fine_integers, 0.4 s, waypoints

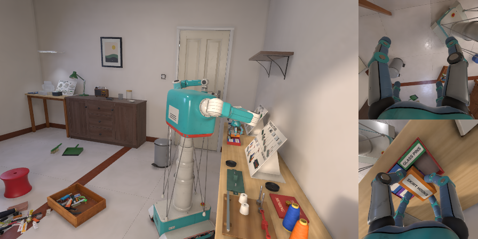R 469 -5 858, 10 4 -99, 82 -56 6, 69, tips 0 -40 124, 25 0 124, 0 42 123, -27 0 123. L 349 381 1056, 0 0 -100, 0 -100 0, 126, tips 0 73 123, 73 0 123, 0 -73 123, -73 0 123. Base. Camera -631 -1262 1373, 39 89 -25, 92 -39 5
46916,-463,85802,27640,14659,1734,6878,0,-4007,12364,2539,0,12376,0,4211,12323,-2687,0,12309,34942,38097,105619,-31412,-10,15,12610,0,7273,12312,7280,0,12308,0,-7280,12308,-7279,0,12309,0,0,0

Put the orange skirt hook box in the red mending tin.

49476,2755,84462,27762,14238,2179,5378,0,-3317,12268,2091,0,12257,0,3161,12163,-1947,0,12068,34919,38096,105625,-31422,-15,14,12610,0,7273,12311,7281,0,12308,0,-7281,12308,-7280,0,12308,0,-4,8
